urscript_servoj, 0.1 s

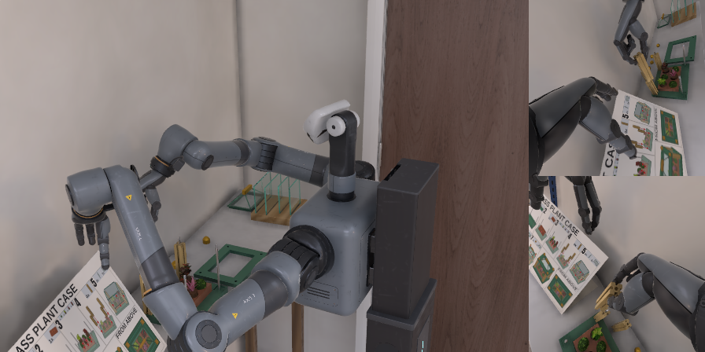R joints 93 25 -54 98 73 -79 59, 491 205 298, -13 15 -98, 79 61 -1, 8, tips 16 29 123, 25 62 124, 6 45 63, -13 42 57. L joints 16 81 32 110 108 -100 -9, 450 399 333, 1 -1 -100, -76 64 -1, 96, tips 17 13 122, 29 -106 123, 6 -107 125, -18 -107 121. Torso joints 573. Camera -452 1290 1015, 44 -81 -39, -88 -47 -3
servoj([1.6223, 0.4319, -0.9435, 1.7140, 1.2825, -1.3758, 1.0237]) # right
rq_move(234) # right
set_thumb([0.016, 0.029, 0.123]) # right
set_index([0.025, 0.062, 0.124]) # right
set_middle([0.006, 0.045, 0.063]) # right
set_ring([-0.013, 0.042, 0.057]) # right
servoj([0.2720, 1.4161, 0.5670, 1.9145, 1.8798, -1.7501, -0.1535]) # left
rq_move(0) # left
set_thumb([0.017, 0.013, 0.122]) # left
set_index([0.029, -0.106, 0.123]) # left
set_middle([0.006, -0.107, 0.125]) # left
set_ring([-0.018, -0.107, 0.121]) # left
set_torso([0.573])

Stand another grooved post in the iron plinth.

servoj([1.5713, 0.4541, -0.8685, 1.7734, 1.4218, -1.3656, 0.7773]) # right
rq_move(255) # right
set_thumb([0.020, 0.043, 0.120]) # right
set_index([0.024, 0.050, 0.120]) # right
set_middle([0.006, 0.044, 0.064]) # right
